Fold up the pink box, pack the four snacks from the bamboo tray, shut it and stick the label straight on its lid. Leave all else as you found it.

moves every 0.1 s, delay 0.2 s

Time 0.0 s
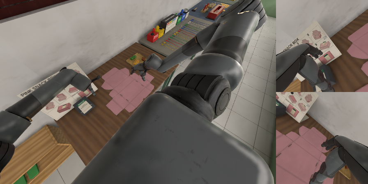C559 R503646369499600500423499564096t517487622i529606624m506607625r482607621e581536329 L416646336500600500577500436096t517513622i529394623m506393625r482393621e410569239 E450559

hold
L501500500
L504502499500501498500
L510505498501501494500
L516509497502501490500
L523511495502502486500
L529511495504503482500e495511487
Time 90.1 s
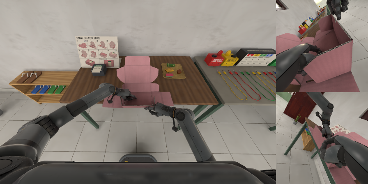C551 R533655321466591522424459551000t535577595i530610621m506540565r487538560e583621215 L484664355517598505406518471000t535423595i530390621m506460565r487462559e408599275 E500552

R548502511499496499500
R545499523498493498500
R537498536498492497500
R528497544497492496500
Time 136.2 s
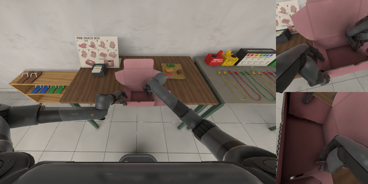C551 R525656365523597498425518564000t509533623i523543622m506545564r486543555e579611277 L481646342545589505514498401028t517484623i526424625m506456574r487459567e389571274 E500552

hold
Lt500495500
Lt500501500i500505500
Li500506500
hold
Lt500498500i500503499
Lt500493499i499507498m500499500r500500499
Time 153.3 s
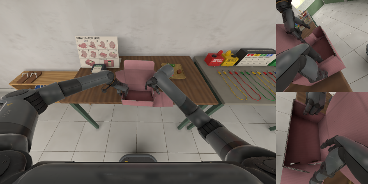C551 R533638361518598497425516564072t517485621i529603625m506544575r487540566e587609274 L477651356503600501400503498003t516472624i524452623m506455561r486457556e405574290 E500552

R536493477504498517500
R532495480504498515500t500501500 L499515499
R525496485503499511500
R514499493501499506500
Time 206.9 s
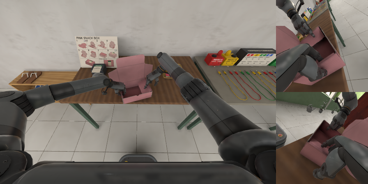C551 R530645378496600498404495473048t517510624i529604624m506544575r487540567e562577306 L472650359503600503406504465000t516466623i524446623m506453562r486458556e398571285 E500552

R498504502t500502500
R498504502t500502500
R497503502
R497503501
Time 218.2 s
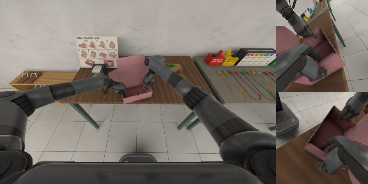C551 R529646378537593510410538477020t517530622i527589625m506544571r487541563e566584302 L472650359504600503406504466000t516466623i524446623m506453562r486458556e398571285 E500552

R505504504503501489500
R506505504501501492500
hold
L495519497
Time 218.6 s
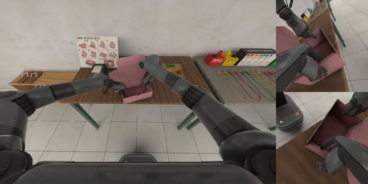C551 R529645378550586513417552480021t517530622i528591625m506544571r487541563e565583303 L473650359504600503406505466000t516466623i524446623m506453562r486458556e399572286 E500552

hold
R507506504501500498500
hold
hold
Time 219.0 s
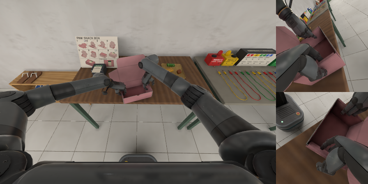C551 R529645378551585512417552480021t517530622i528591625m506544571r487541563e564583303 L473650359504600503406505466000t516466623i524446623m506453562r486458556e398572286 E500552

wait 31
R508506505
R510505505
R510504506
R510504506
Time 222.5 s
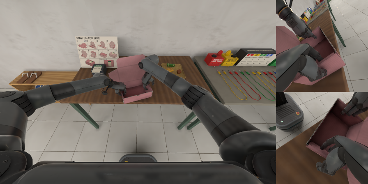C551 R529645378550585513417552480021t517530622i528592625m506544571r487541563e565583303 L473650359504600503406505466000t516466623i524446623m506453562r486458556e399572286 E500552

R510504505
R510504505i499487501
R510505505
R509505505
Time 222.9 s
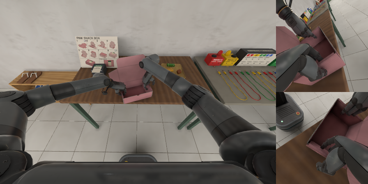C551 R530644378550585513417552480023t517530622i528595624m506544571r487541563e565583303 L473650359504600503406505466000t516466623i524446623m506453562r486458556e399571286 E500552

hold
R509505505
R509505505500500497500
hold
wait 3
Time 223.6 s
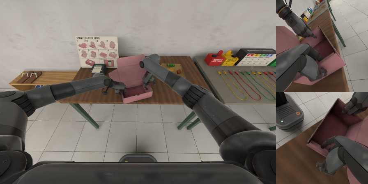C551 R531644378550585513417552480024t517530622i528597624m506544571r487541563e565583303 L473650359504600503406505466000t516466623i524446623m506453562r486458556e399571286 E500552

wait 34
R509504505
R510502505
R510501506
R510500506
R510499505
R509499505 L495519497
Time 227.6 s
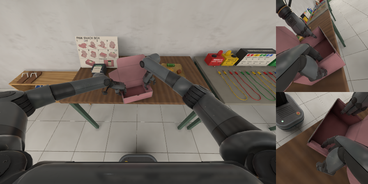C551 R531643379551585513417552480025t517530622i528599623m506544571r487541563e565583303 L473650359504600503406505466000t516466623i524446623m506453562r486458556e398571285 E500552

R509500505
R510501505
R510501505
hold
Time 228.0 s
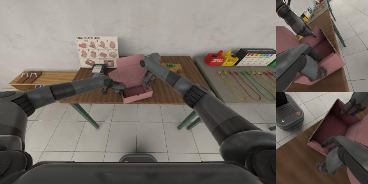C551 R532642379551585513417552480026t517530622i529602623m506544571r487541563e566582303 L473650359504600503406505466000t516466623i524446623m506453562r486458556e399571286 E500552

hold
R509502505
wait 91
R500502503t500498501i498479503m500500501
R498501503500499495500t500486502i499484503m500500502r500499501
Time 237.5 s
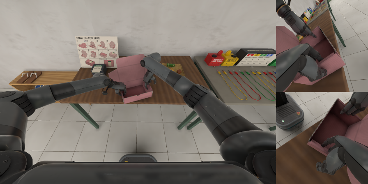C551 R532642379551585513417552480027t517530622i529603623m506544571r487541563e567582303 L473650359504600503406505466000t516466623i524446623m506453562r486458556e399571285 E500552

R498502503501498491500t500472502i499492502m500500503r500499503
R498504502502499489500t500470500i500497501m500500503
R496507501503500489500i500496502r500500502
R494509501503500488500i499494502
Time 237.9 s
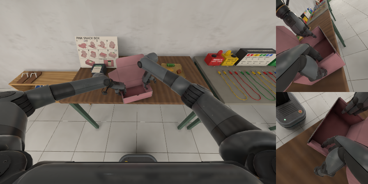C551 R530642378557581514421558480045t517510625i529601624m506544573r487540565e564582304 L472651359504600503406505466000t516466623i524446623m506453562r486458556e398571285 E500552

R492510501502500487500i499494502 L495519497
R492511501502500487500i499494501
R494512502502499489500
R496512502502499491500
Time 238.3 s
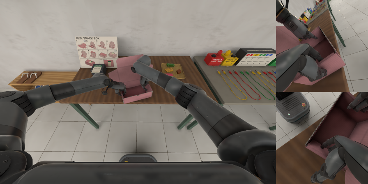C551 R527644378570569517433572483057t517496623i528596625m506544575r487540567e555581304 L472651359504600503406504466000t516466623i524446623m506453562r486458556e398571286 E500552

R499511502502500493500
R501510503
R504506504
R507502504500500498500i500501500 L495519497
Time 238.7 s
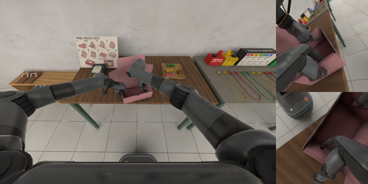C551 R525646377575563519439578484056t517496623i528594625m506544575r487540567e550582303 L472650359504600503406504466000t516466623i524446623m506453562r486458556e398572286 E500552

R507502504i500501500
hold
Ri500498501
R504504504
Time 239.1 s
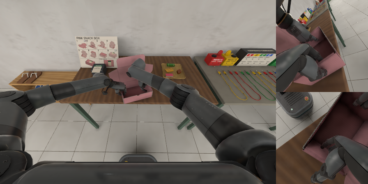C551 R526646377575563519439578484058t517496623i528597625m506544575r487540567e550582303 L473650359504600503406504466000t516466623i524446623m506453562r486458556e398571286 E500552

hold
R505505504
R508504505i500497501
R511503505
R512503506i500495501
R513504506i499493501
R512504506i499490501
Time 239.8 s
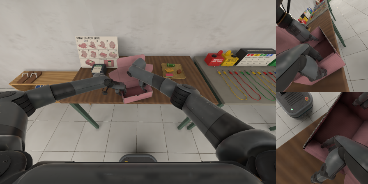C551 R527645378575563519439577484060t517496623i529601624m506544575r487540567e552581304 L473650359504600503406505466000t516466623i524446623m506453562r486458556e399572286 E500552

R512505506i499487502
R513505506i499485503
R513505506i498483504
Ri498481504
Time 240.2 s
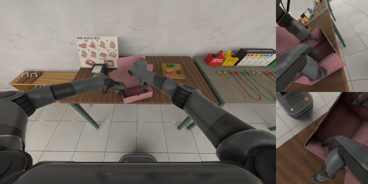C551 R528644378574564519438577484062t517496623i529605622m506544575r487540567e553581304 L473650359504600503406505466000t516466623i524446623m506453563r486458556e399572286 E500552

R513506506i498478504
R512506505i498476504
Ri497474504
Ri497473504
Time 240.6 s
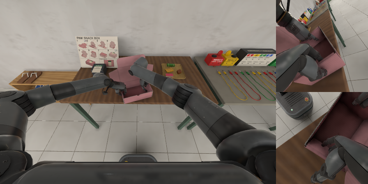C551 R528644378574565519437576483062t517496623i529606622m506544575r487540567e553581304 L473650359504600503406505466000t516466623i524446623m506453563r486458556e399572286 E500552

Ri497472504
Ri497471503
Ri497470503
Ri497470503 L494519497
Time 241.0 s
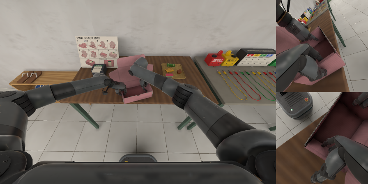C551 R528645378574565519437576483061t517496623i529603623m506544575r487540567e554581304 L473650359504600503406505466000t516466623i524446623m506453563r486458556e399572286 E500552

Ri497470502
hold
Ri497473501
hold
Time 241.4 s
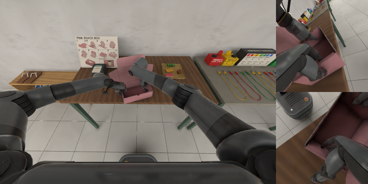C551 R528645378574565519438576484058t517496623i528597625m506544575r487540567e554582304 L473650359504600503406505466000t516466623i524446623m506453562r486458556e399571286 E500552

hold
Ri498477500
Rm500500501
R510503505i498478500
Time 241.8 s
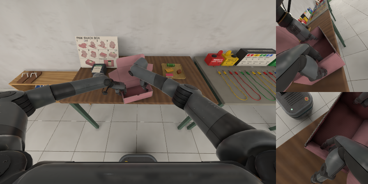C551 R529645378574564519438577484056t517496623i528594626m506544574r487540567e554582304 L473650359504600503406505466000t516466623i524446623m506453562r486458556e399571286 E500552

R505503503501501495500
R499503500502501494500i498480501
R497506500501500494500i498483501
R498509501501500494500i499487500
